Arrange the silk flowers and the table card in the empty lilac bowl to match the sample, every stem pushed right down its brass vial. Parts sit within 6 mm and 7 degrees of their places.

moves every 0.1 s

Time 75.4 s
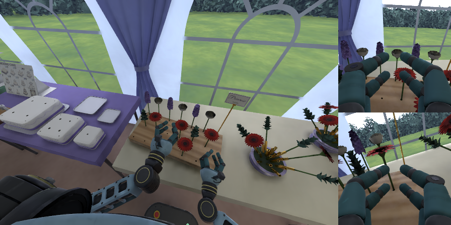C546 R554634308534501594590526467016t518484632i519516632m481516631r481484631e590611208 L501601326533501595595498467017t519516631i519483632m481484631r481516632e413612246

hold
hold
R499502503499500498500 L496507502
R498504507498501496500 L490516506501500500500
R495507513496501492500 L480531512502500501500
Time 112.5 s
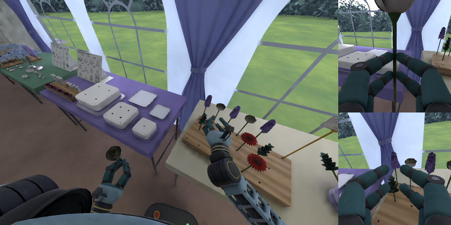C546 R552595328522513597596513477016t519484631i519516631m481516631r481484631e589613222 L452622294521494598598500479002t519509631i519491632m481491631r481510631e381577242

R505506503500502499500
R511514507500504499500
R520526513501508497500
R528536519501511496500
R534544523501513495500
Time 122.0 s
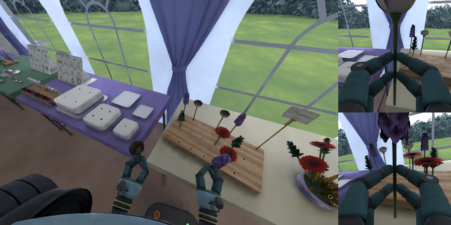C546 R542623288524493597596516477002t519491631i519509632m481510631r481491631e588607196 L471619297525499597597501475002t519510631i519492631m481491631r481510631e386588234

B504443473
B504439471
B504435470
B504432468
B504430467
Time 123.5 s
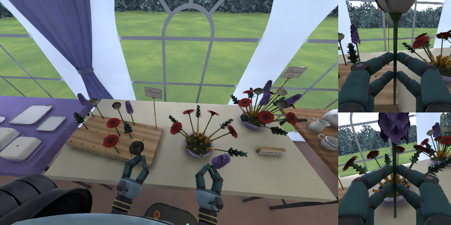C546 R542623289524493597596516477002t519491631i519509632m481510631r481491631e587607196 L471619297525499597597501475002t519510631i519492631m481492631r481510631e385588234

B504453478
B503459481
B503465483
B502471486
B502478490
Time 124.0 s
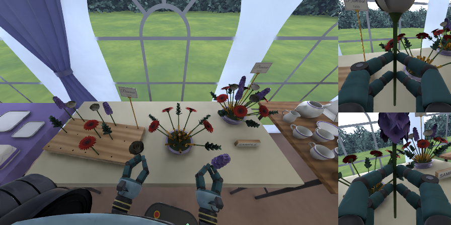C545 R541623289524493597596516477002t519491631i519509632m481510631r481491631e588607195 L471619297525499597597501475002t519510631i519491631m481492631r481510631e386588235

B501485493
B501492496
hold
hold
hold
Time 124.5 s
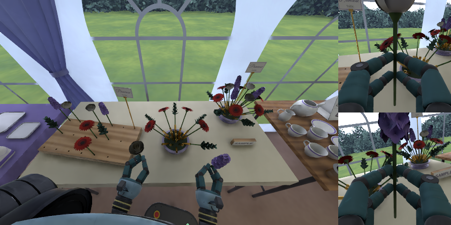C546 R542623289524493597596516477002t519491631i519509632m481510631r481491631e590607195 L471619297525499597597501475002t519510631i519491631m481492631r481510631e389588235

hold
hold
L507499506
L513497514499501501500
L524495527498503501500
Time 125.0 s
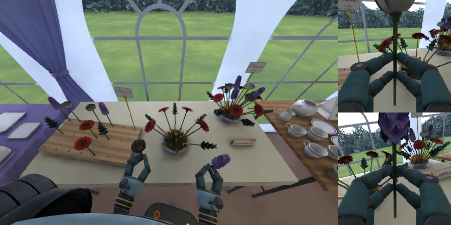C545 R542623289524493597596516477002t519491631i519509632m481510631r481491631e590607195 L473619299526500597597502474002t519510631i519491631m481492631r481510631e389589235

L533491537498505502500
L541488544497506503500
L544485548496506504500
L546483549496506504500
L547482548495506505500e539537523
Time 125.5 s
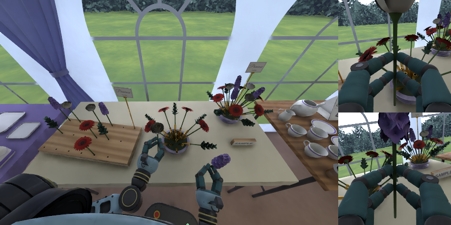C545 R542623289524493597596516477002t519491631i519509632m481510631r481491631e590607195 L489614317531505595595505468002t519510631i519491631m481492631r481510631e399601237

L548481547495507505500e542536532
L549482547495507506500e545532541
L550485546495506506500
L551488545494505507500
L551494542494504508500
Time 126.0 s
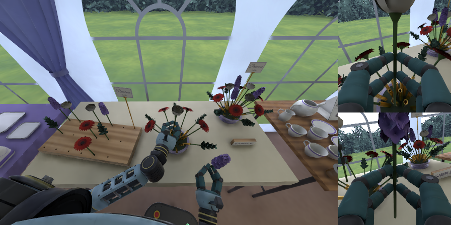C546 R542623288524493597596516477002t519491631i519509632m481510631r481491631e590607194 L508609335536514592592510462002t519510631i519491631m481492631r481510631e418614251

L549499540495504508500
L544504535496503508500m500504499r500494498
L538508530496502507500
L529508522497501506500
L520507514
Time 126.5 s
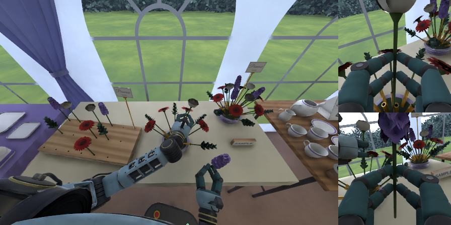C546 R542623288524493597596516477002t519491631i519509632m481510631r481491631e589607194 L524611348537522590590517459002t519510631i519491631m481491631r481509631e435617266

L511505507
hold
hold
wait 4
L498499500
hold
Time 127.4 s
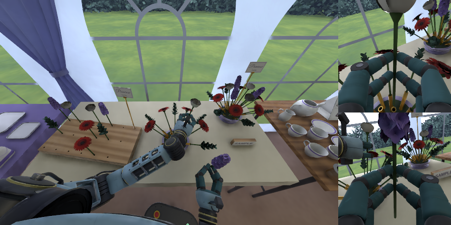C546 R542623288524493597596516477002t519491631i519509632m481510631r481491631e590607194 L526612349537523590589518459002t519510631i519491631m481491631r481509631e438617268

hold
hold
hold
L498502498499499500500
L497504496499499499500
L496506496
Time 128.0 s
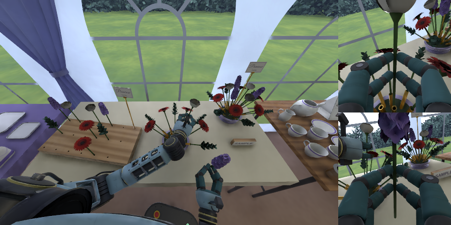C546 R542623288524493597596516477002t519491631i519509632m481510631r481491631e590607194 L525613349536524590590517459002t519510631i519491631m481491631r481509631e438617267

L496506497
L497507498
L497507498
L498507498
L497507498
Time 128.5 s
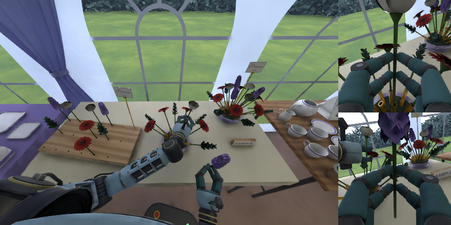C546 R542623288524493597596516477002t519491631i519509632m481510631r481491631e590607194 L524616348536524590590517460002t519510631i519491631m481491631r481509631e437617266

L497509497
L496511497
L496514496
L495516496
L495516496
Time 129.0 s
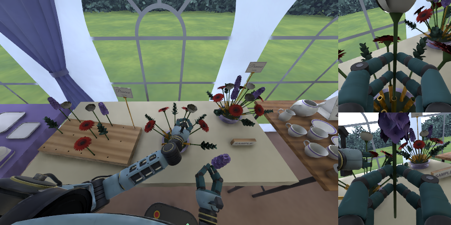C546 R542623288524493597596516477002t519491631i519509632m481510631r481491631e590607194 L523620348536524590590517459002t519510631i519491631m481491631r481509631e435617264

L495516497
L495515497
L496512497
L497508498m500506498
hold
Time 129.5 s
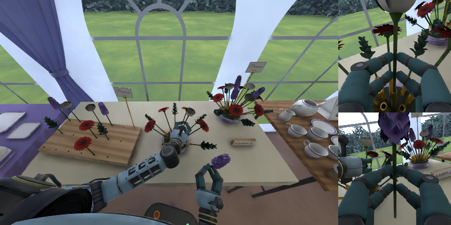C546 R542623288524493597596516477002t519491631i519509632m481510631r481491631e590607194 L521626347536524590590517460002t519510631i519491631m481491631r481509631e434618262

hold
hold
hold
hold
hold
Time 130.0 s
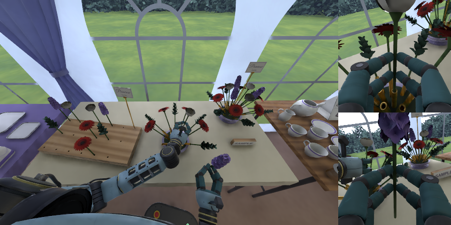C546 R542623288524493597596516477002t519491631i519509632m481510631r481491631e590607194 L521626347536524590590517459002t519510631i519491631m481491631r481509631e434618262

L499500498t500497499i500504499m500504498r500496498
L498499497t500499500i500501500m500501500r500499500
L497499494t500501500i500499500m500499500r500501500
Ri500493497r500505498 L495497490t500503500i500497500m500497500r500503500
L492495481500499499500t500505500i500495500m500495500r500505500
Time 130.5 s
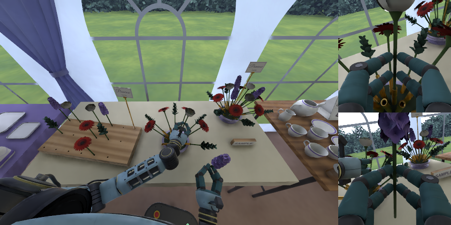C546 R542623288524493597596516477002t519491631i519509632m481509631r481491631e590607194 L520626345536524590590517459007t519512631i519489632m481489632r481511631e433618261

L487492471501498499500t500506500i500493500m500494500r500505500
L478492459502497497500t500504500i500495500
R499499500 L468493450503496496500t500501500
R497497507500499500500 L460495446504496494500
R493495517501497501500 L454497445504497493500
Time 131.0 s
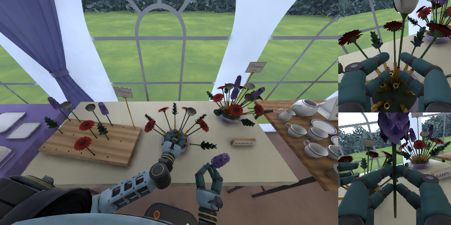C546 R541622290524493597596516477002t519491631i519509631m481509631r481491631e589607195 L510623328534520592592513463016t519516631i519484632m481484632r481516631e423616249

R488491533502494502500 L450499447504498491500
R483487547503491503500 L448499450503499491500
R480484557503489504500 L448499453501500490500e440457481
R478483562503488504500 L450498457500501490500e443453491
R478484563503488504500 L458497465500501492500
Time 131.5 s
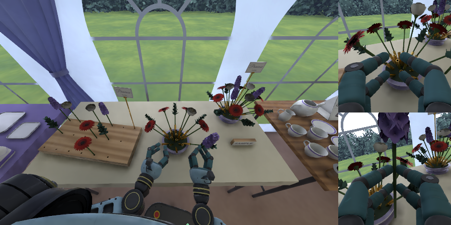C545 R535618309513490599597521490002t519491631i519509631m481509631r481491631e586612205 L490623309536514592593503464016t519516631i519484632m481484632r481516631e400602238

R478485561503488503500 L469498475500501494500
R480487556503489503500 L482498485
R483489549503490503500 L492499493500500498500
R487492537e493503531 L497499497
R491494525501495502500
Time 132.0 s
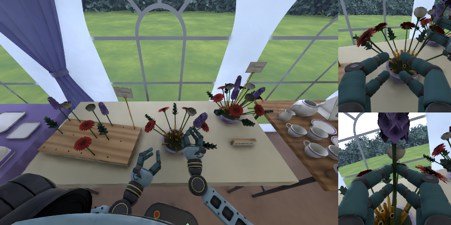C546 R527613329501486599597524502002t519491631i519509631m481509631r481491631e581616220 L484623304537513592593498463016t519516631i519484632m481484632r481516631e392594238

R495497514
hold
hold
R500499500
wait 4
L501500499
R500500498
hold
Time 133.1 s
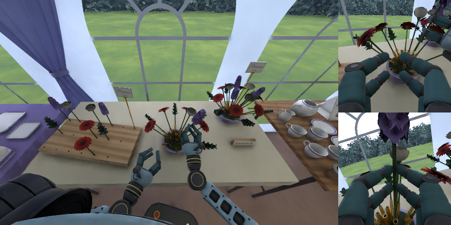C546 R526612332499486599597525504002t519491631i519509631m481509631r481491631e580616223 L484623304537513592593498463016t519516631i519484632m481484632r481516631e392594238

hold
hold
hold
R500502500
R500505500500499500500
R500507500
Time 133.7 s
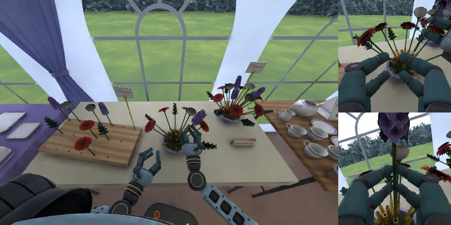C546 R526613332499486599597525505002t519491631i519509631m481509631r481491631e580616223 L484623304537513592593498463016t519516631i519484632m481484632r481516631e392594238

R499507500
R499506500
R498506501
R498507501
R498507501
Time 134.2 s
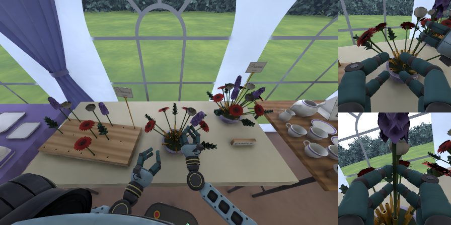C546 R525616332498486599597525505002t519491631i519509631m481509631r481491631e580616224 L484623304537513592593498463016t519516631i519484632m481484632r481516631e392594238

R498509500
R498511500
R497514501
R496516502
R496517502
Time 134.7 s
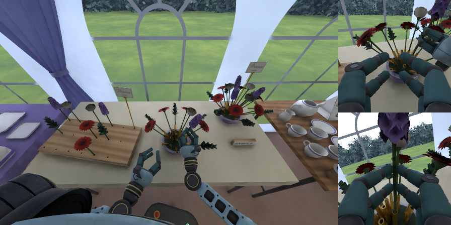C546 R524621333498486599597525505002t519491631i519509631m481509631r481491631e578617225 L484623304537513592593498463016t519516631i519484632m481484632r481516631e392594238

R496516502
R496515501499500500500
R497512501
R498508500
hold
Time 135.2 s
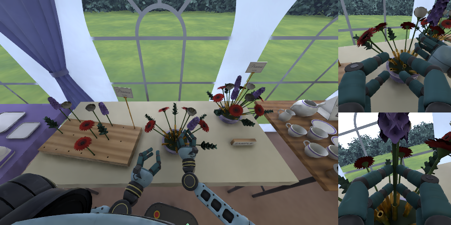C546 R523627334498486599597525505002t519491631i519509631m481509631r481491631e576617226 L484623304537513592593498463016t519516631i519484632m481484632r481516631e392594238

hold
hold
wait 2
R500500498t500502499i500497499m500498499r500503499
R500500497t500499500i500501500m500501500r500501500
R500501494t500498500i500502500m500502500r500498500
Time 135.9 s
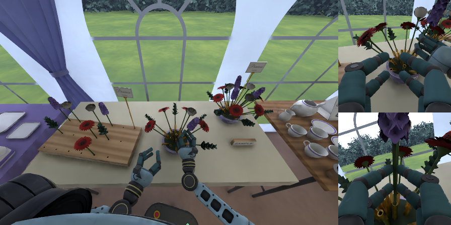C546 R523627334498487599597525505003t519490631i519510632m481510631r481491632e576617226 L484623304537513592593498463016t519516631i519484632m481484632r481516631e392594238

R501501489t500496500i500504500m500504500r500496500
R502502480500501499500t500494500i500507500m500506500r500493500
R505501471499502499500i500505500m500504500
R514499459497504497500e517496469
R524496449495506495500i500501499r500499499e525491460
